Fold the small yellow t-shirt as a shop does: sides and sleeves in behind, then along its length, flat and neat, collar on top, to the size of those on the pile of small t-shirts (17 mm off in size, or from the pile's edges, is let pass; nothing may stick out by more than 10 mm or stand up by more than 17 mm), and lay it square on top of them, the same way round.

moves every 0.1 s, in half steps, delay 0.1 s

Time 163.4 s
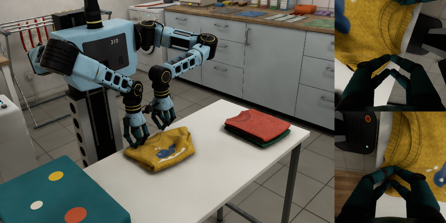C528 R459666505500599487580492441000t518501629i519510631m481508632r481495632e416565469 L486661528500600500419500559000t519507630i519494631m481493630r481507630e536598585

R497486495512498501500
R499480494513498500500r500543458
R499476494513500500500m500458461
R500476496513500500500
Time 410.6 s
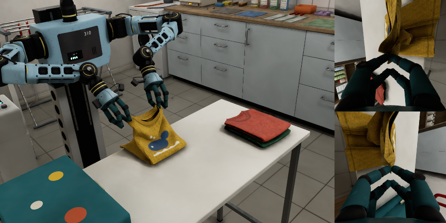C528 R451638498557572460547432444000t519495630i519510631m481505631r481496632e348583497 L484638526531572438453568556000t519505630i519490632m481496631r481504631e501582627

R482530522486500489500e496520500 L481530521485500488500e501524506
R483534520485500488500 L482532522485500488500
R484536522486500487500 L481536521485500488500
R484538522486500487500 L483538520486500489500
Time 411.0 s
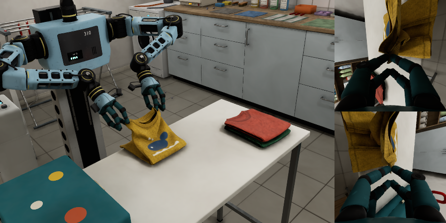C528 R448643501561565455543425450000t519495630i519510631m481505631r481496632e346587497 L482643529535565432458576550000t519505630i519490632m481496631r481504631e501586629

R485538519487500488500 L484538517486500489500
R486538516486500489500 L486538516487500488500
R488538515487500488500 L487538514487500488500
R490538512488500490500 L488538513488500490500
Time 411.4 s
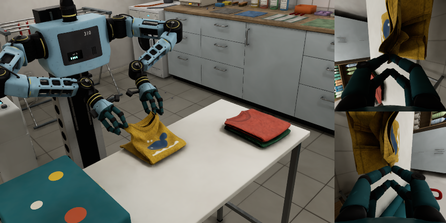C528 R446649503565557450537418456000t519495630i519510631m481505631r481496632e346593498 L479650532539557428462582544000t519505630i519490632m481496631r481504631e501592629

R492536511488500490500 L490538512488500490500e495528494
R493534508488500490500 L494536510488500490500e495526494
R491534509489500492500 L495532507489500492500
R493532508491500491500 L494530505489500492500
